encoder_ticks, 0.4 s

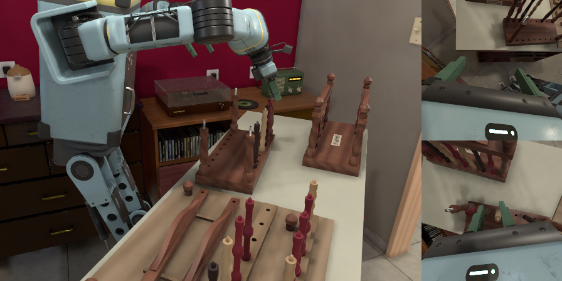R joints 111 19 -109 88 -102 67 -106, 564 -71 234, 42 -1 -91, 1 -100 1, 32. L joints 127 104 -110 136 96 -60 -7, 339 350 297, 49 -42 -76, -64 -76 0, 110. Torso joints 512. Base. Camera 265 -1178 585, 7 90 -42, 100 -7 2
3312,2259,803,3050,883,2810,838,32,3491,3226,801,3600,3139,1366,1970,110,512,0,0,2048

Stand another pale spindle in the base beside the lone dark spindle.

3351,2415,771,3140,880,2803,826,32,3491,3226,801,3601,3138,1365,1972,110,512,0,0,2048
